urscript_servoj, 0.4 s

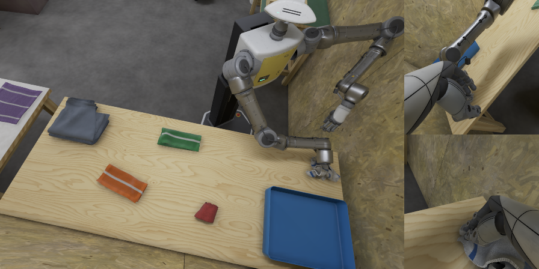R joints 55 5 -54 64 63 -58 -28, 650 160 19, 0 0 -100, 14 99 0, 0, tips 17 42 135, 26 55 136, 6 56 134, -11 51 131. L joints 91 84 -114 138 57 -23 30, 498 216 204, 0 0 -100, -53 85 0, 35, tips 14 -25 134, 25 -76 135, 6 -76 135, -11 -77 131. Torso joints 771. Base. Camera 574 -748 1150, -34 26 -90, 48 87 8
servoj([0.9660, 0.0795, -0.9347, 1.1251, 1.1055, -1.0198, -0.4837]) # right
rq_move(255) # right
set_thumb([0.017, 0.042, 0.135]) # right
set_index([0.026, 0.055, 0.136]) # right
set_middle([0.006, 0.056, 0.134]) # right
set_ring([-0.011, 0.051, 0.131]) # right
servoj([1.5826, 1.4586, -1.9879, 2.4043, 0.9979, -0.4037, 0.5278]) # left
rq_move(169) # left
set_thumb([0.014, -0.025, 0.134]) # left
set_index([0.025, -0.076, 0.135]) # left
set_middle([0.006, -0.076, 0.135]) # left
set_ring([-0.011, -0.077, 0.131]) # left
set_torso([0.771])
set_base([0.000, 0.000, 0.0000])

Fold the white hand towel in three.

servoj([0.9572, 0.1043, -0.9307, 1.1932, 1.0745, -1.0448, -0.4132]) # right
set_thumb([0.024, 0.088, 0.107]) # right
set_index([0.017, 0.027, 0.121]) # right
set_middle([0.005, 0.043, 0.128]) # right
set_ring([-0.011, 0.052, 0.132]) # right
servoj([1.5828, 1.4590, -1.9869, 2.4060, 0.9963, -0.4054, 0.5299]) # left
set_base([0.000, 0.000, 0.0003])
